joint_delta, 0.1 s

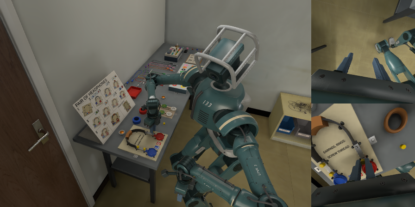R joints 68 40 -78 125 -106 97 131, 346 -123 54, 0 0 -100, -76 -65 0, 13. L joints 75 82 -85 136 81 -84 19, 303 298 66, 1 0 -100, -59 -81 0, 57. Torso joints 345. Base. Camera 518 716 950, -17 -76 -62, -97 22 0

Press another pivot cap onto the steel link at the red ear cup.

R491500493498488493499487 B500500500
